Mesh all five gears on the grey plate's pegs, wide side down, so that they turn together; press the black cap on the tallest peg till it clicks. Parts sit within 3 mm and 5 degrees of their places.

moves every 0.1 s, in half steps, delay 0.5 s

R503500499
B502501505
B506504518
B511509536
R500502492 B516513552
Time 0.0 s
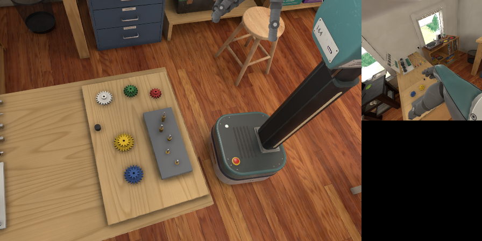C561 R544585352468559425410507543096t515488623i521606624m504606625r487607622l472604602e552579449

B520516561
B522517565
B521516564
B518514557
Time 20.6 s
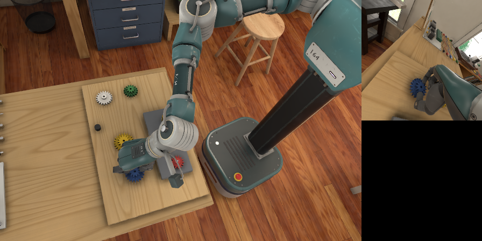C561 R492681306499600500402499483014t517526607i517566608m506545564r490541558l478541552e530619392

R552496535503492499500t500507497i501491496e494492532
R542502526503492499500t501508497i502490496
R533504521500494500500t500507497i501491496
R521504513500496500500t500506497i501492496
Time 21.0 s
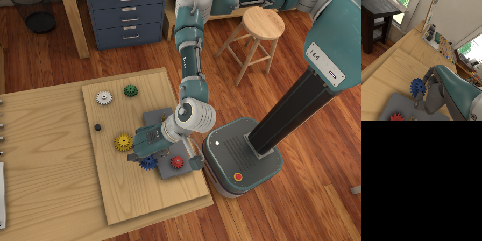C561 R503674314499600500403499477014t517526607i517566608m506545564r490542557l478541552e527615401

R512506508501496498500t500504498i501495498
R508504502
hold
Rm500500501
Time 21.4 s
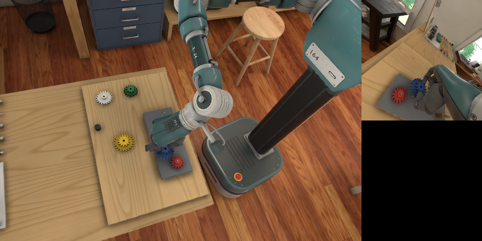C561 R513673321499600500404499472014t518526607i517566608m506545563r490543556l478542551e526614409

hold
R503498499502500501500
R503500499504496501500
R501504498508494500500
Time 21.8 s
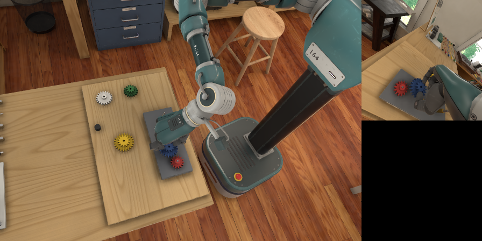C561 R515674322500600500405500470014t518526607i517566608m506545563r490543556l478542551e526615411

R501506498
R503508499
R504510499
R503510499
R503510499
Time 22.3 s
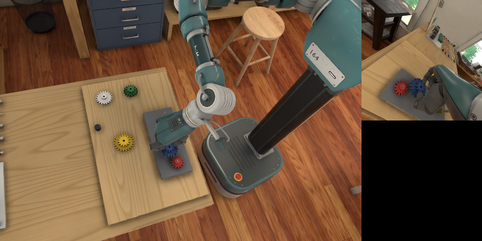C561 R515675322499600502405500468014t518526607i517566608m506545564r490543556l478542551e526614411

R503510499
R504510499
R504510499
R503510499
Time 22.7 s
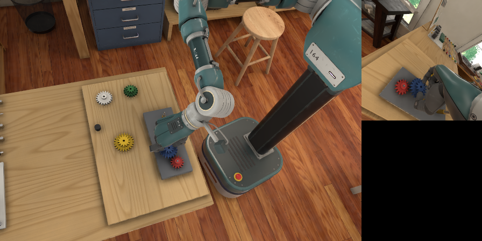C561 R515677322500600504406501467014t518526607i517566608m506545564r490543556l478542551e526615410

R503510499
hold
hold
Rt500503499i501495498
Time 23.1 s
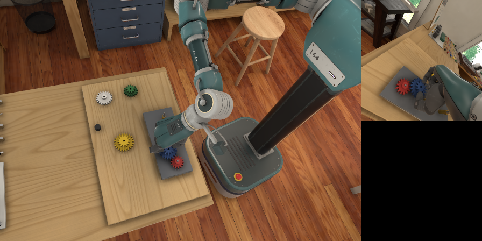C561 R515679322500600504406501467014t518526607i517566608m506545564r490543556l478542551e526616410

R503498499t500501499i500498499
Rt500499500i500501500
R502494501499500502500t500498500
R504488501491502510500t500497500i500502500
R503480503482504517500t500497500i500503500e498494520
R496468507477508520500t499494500i499507500m500499504r500498504l500500502
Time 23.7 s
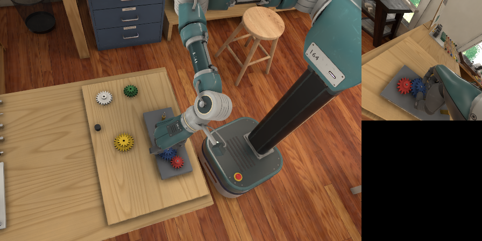C561 R515680322500600504406501467014t517526607i517566608m506545564r490543556l478542551e526618410

R482456509476510522500t499499500i499503500m500499507r500499503l501498505
R459460512479510521500t499496499i499506499m500499507r500497504l501497504
R432470517485510516500m500500506r500499505l500498504
R412492519491510510500t500497500l500500503
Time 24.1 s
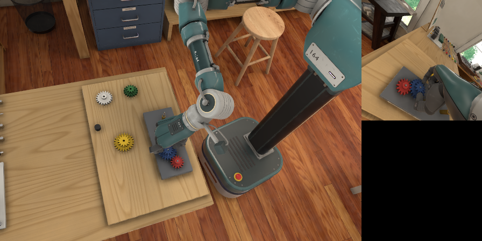C561 R515679322495600499405495468018t517524607i517568608m506545564r490543556l478542551e526617411

R408510520497512503500m500500502r500501503l500500503e500500519
R417524518504512495500r500500502e500498506
R433528513508510488500r500500502e500500487
R452532506512510481500l501500501
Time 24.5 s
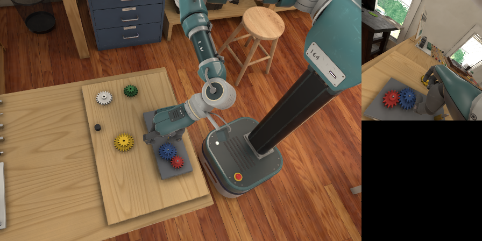C561 R508671324479597484406476477024t516520606i516574608m506543571r490540561l479540555e526616417

R470532503516510476500
R483524501518508476500
R494516500515506479500
R501506498508504488500
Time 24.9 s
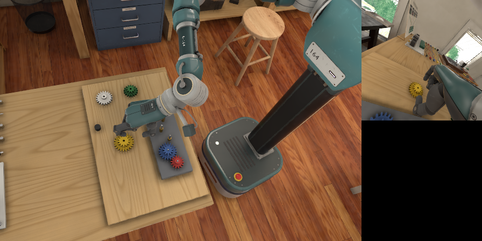C561 R488674329479597486404477485027t516517607i516577607m506543574r490540565l478539559e526616421

hold
hold
R502498501500500500500
hold
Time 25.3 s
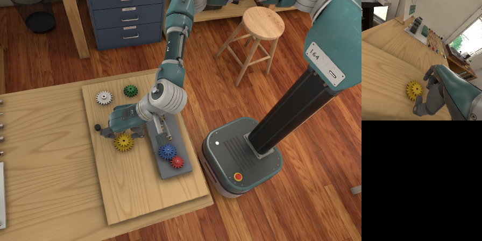C561 R482680330495600498401495490027t517517607i516577607m506543574r490540566l479539559e526616415

hold
R504506499
R504514499
R504518499
R502518501
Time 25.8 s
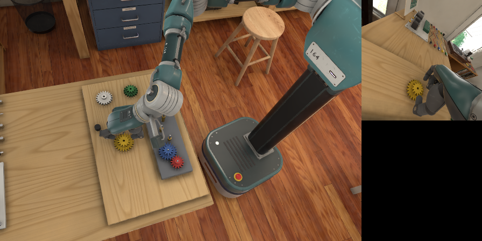C561 R482681330499600500400499491027t517517607i516577607m506543574r490540566l479539559e526616412

R502514501
R503508499
hold
hold
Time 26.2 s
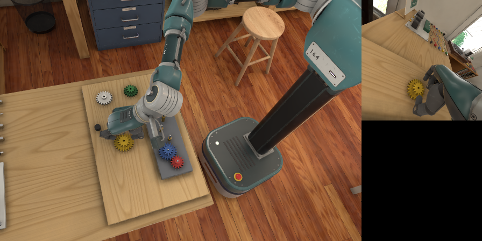C561 R483682330499600500400499491027t517517607i516577607m506543574r490540566l479539559e526617412

Rt500503500i500497500
Rt500506500i500495500
Rt500505500
Ri500495500
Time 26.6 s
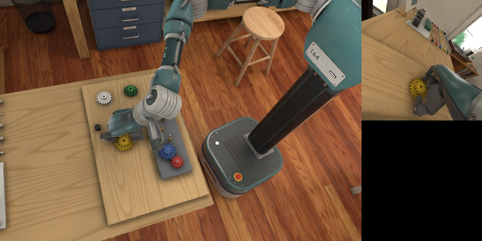C561 R482685330499600500400499491027t517517607i516577607m506543574r490540566l479539559e526619412

Ri500495500
Ri500495500
Rt500499500i500499500
Rt500503499i500497499m500500499r500500499l500500499
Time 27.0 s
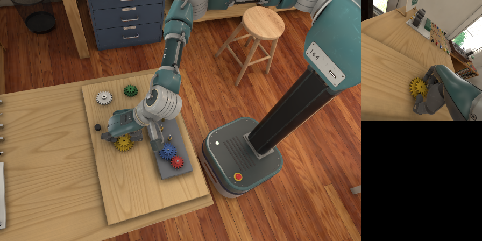C561 R482685330499600500400499491022t517521607i517573607m506543574r490540566l479539559e526619412

Rt501507497i501494497m500500497r500500497l500500497
Rt501509497i502492496
Rm500500497r500500497l501500497
Rt500507498i501493498m500500497r500500497
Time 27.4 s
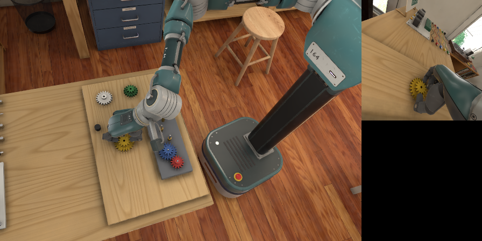C561 R482685330499600500400499491019t516522607i517568608m506543574r490540566l479539559e526619412

Rt499504499i500495499m500500497l501501498
Rm500500497r500500497l500500498
Ri501495498m500500497l500500498
R502498501m500500497r500501497l500500498
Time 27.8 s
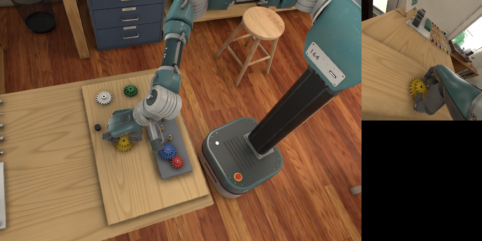C561 R482685330499600500400499491018t517523606i517569608m506543571r490540563l479539557e526619412

R504490501
R506480500500498500500m500501498l500501499
R513462500e496478505
R525448501500496500500r499501499l500501499e495472509
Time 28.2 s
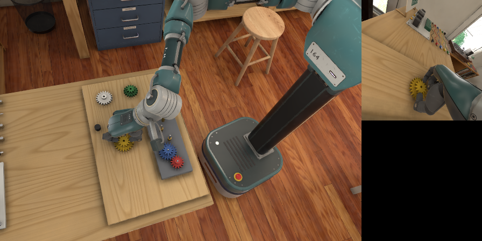C561 R482685330499600500400499491018t517523607i517569608m506544567r490540560l479540554e526619412

R549442503e496470520
R572444505500496500500e497474518
R588454506502496501500t500505498i501494498r500501500e498478514
R596466507502496501500t500506498i501493498r500501499
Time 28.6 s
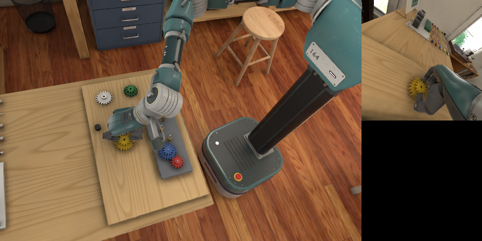C561 R483683330500600500400500490018t517523607i517569608m506544564r490541557l479540552e526618412

R592482508t500507497i501492497
R580496506501496498500t500508497i501491496m500500499l500501500
R560512504501496498500t500509497
R541522502501496498500t500508497
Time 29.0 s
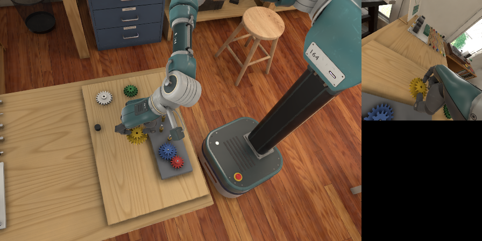C561 R494671331499600500401499487018t517523607i517569608m506545564r490542557l478541551e525612416

R525522501t500505498i501494497
R511514499500498500500t500504498i501495498
R504506499
R503502499m500500501
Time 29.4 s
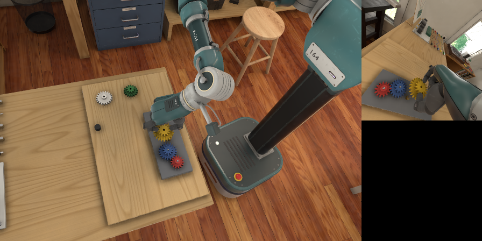C561 R512668332499600500401499485018t517524607i517569608m506545563r490543556l478542551e525610418

hold
hold
hold
R504502499502500501500
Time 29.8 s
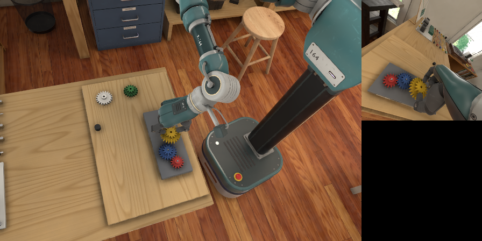C561 R516672332499600500401499483018t517524607i517569608m506545563r490543556l478542551e525613418

R504504501502502501500e500494494
R502506501
R503508499
R503510499
R503510499
R502510501
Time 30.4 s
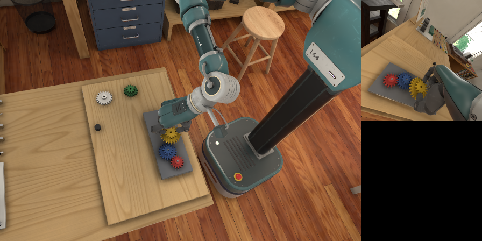C561 R516672332499600500401499483018t517524607i517569608m506545564r490543556l478542551e525613417

R502510501
R502510501
R503510499
R503508499
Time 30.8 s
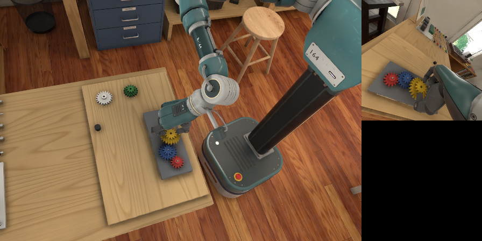C561 R516674332499600501401499484018t517524607i517569608m506545564r490543556l478542551e525613417

R504508499
hold
hold
R503502499t499504499i501494498
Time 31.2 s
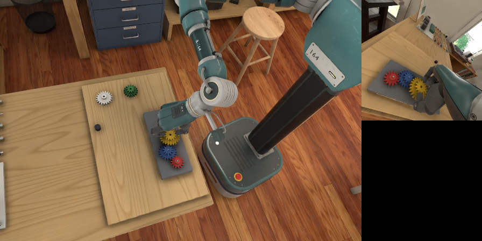C561 R516677333499600501401499484018t517524607i517569608m506545564r490543556l478542551e525615417

hold
Ri501495498
R503500499t500501499i500498499
R503498499t501500500i500501500
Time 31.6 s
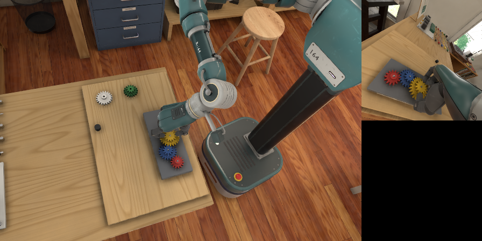C561 R516678333499600501401499484018t517524607i517569608m506545564r490543556l478542551e525616417

R503496499t501498500i500502500
R504494501499500502500t500497500i500502500
R504488501493500508500t499497500i499503500
R503480503488498513500t498495500i499506500m500499504r500498502l500499501
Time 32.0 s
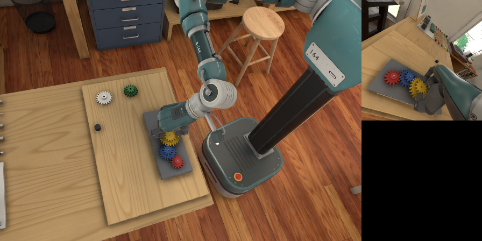C561 R516678332499600501401499484018t517524607i517569608m506545564r490543556l478542551e525616417

R501466511484496518500t499496500m500500506r500499504l501498505
R495454517483494520500t500501500i500499500m500500506r500499503l500499503
R479450535485494521500m500500506r500499506l501499505e504478562
R462454555489494522500l501499504e509478586
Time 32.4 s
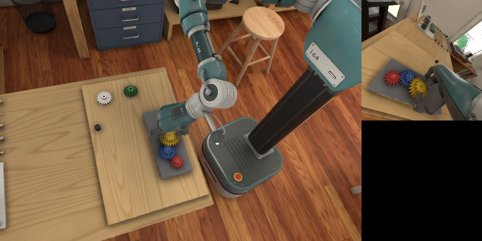C561 R516678332499600501401499484021t517522607i517571608m506545564r490543556l478542551e525615417

R450472573493494521500m500500503r500499505e517482595
R445492581499494516500r500500502e524490598
R442506580503494511500r500500502l500500501e529494595
R442516580506494506500r500500501e533498583
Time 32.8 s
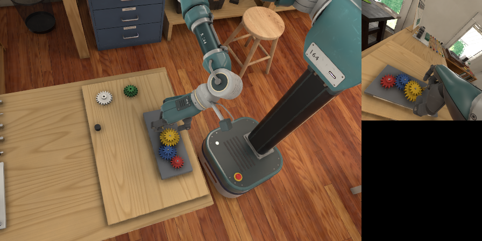C561 R515671334487599490403485482027t516518607i516575608m506544569r490541560l478540555e525614423

R442524578511496499500e532498573
R443530575513496493500e528494557
R449536564512494487500
R459538552512494483500
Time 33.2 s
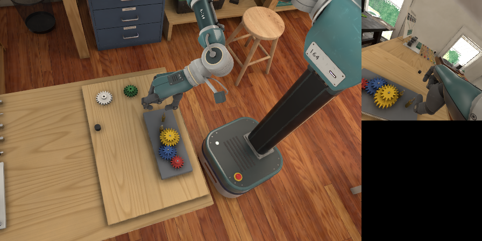C561 R505665349473595484407470479023t516521607i516573608m506544574r490540565l479539559e529610443

R470536535511494478500
R481532521512494476500
R491524510509496478500
R497516503506498481500
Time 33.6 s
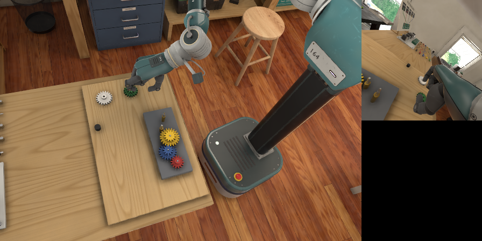C561 R492670366474596490408472473023t516521607i517573608m506544574r490540566l479539559e535609458

R500506500504498489500
hold
hold
R503508499
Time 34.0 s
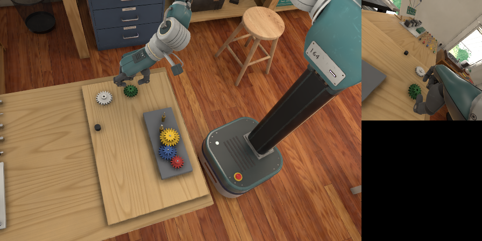C561 R485678375490599497406489467023t516521607i517573608m506544574r490540566l479539559e537608461

R501516498
R499520497502498501500
R501516498
R503512499
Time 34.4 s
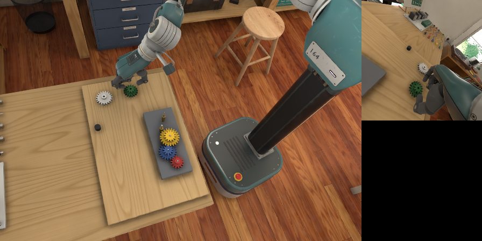C561 R484680376499600500406499465023t516521607i517573608m506544574r490540566l479539559e536608459

R503508499e497498495
hold
hold
hold
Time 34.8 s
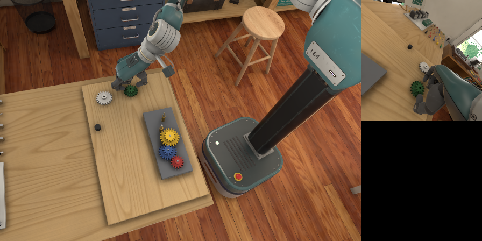C561 R484683376499600500407499465023t516521607i517573608m506544574r490540566l479539559e535609458

Rt501505500i501495500
hold
Ri501495500
Rt500502500i500495500
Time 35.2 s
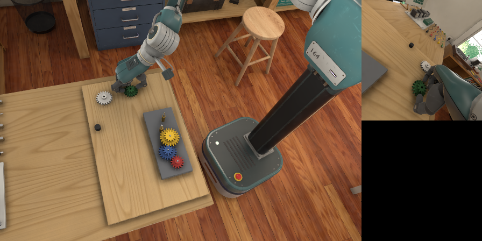C561 R484685375499600501407499464023t516521607i517573608m506544574r490540566l479539559e535609457

Rt500502500i500495500
Rt500502500i500495500
Rt500500499i500498499
Rt500504498i501495497m500500498r500501498l500500498
Rt501508496i502492495m500500497r500500497
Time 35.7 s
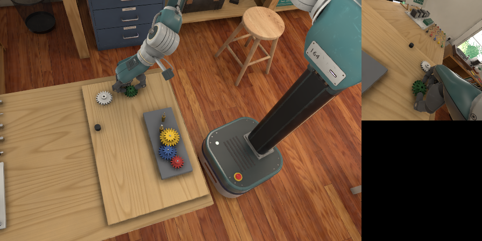C561 R484686375499600501407499464016t517525607i517568608m506544574r490540566l479539559e535609457

Rt501509496i502491495m500500497r500500497l501500497
Rt501510496i502489495m500500497r500500497
Rm500500497r500500497l501501498
Rm500500497r500500497l501501498
Rt500509496m500500497r500500497l500500498
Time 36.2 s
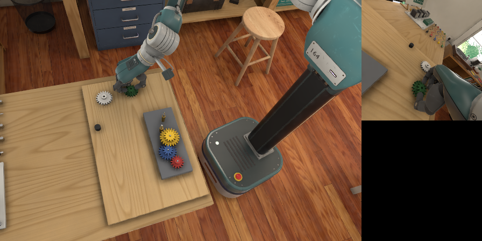C561 R484685375499600501407499464014t517526607i517565608m506544573r490540566l479539559e535609457

Rm500500497l500500498
R503496499m500500497r500501497l500500498
R504488499
R506474495500502500500m500501498l500501498
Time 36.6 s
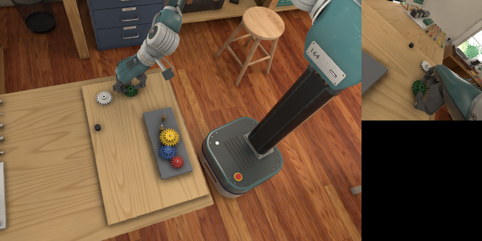C561 R484685375499600501407499464013t518527607i518565608m506544569r490540562l479540556e535609457

R509460490500504500500
R517448478500506500500m500501498r500501499
R528442463500506500500
R539442449500506500500
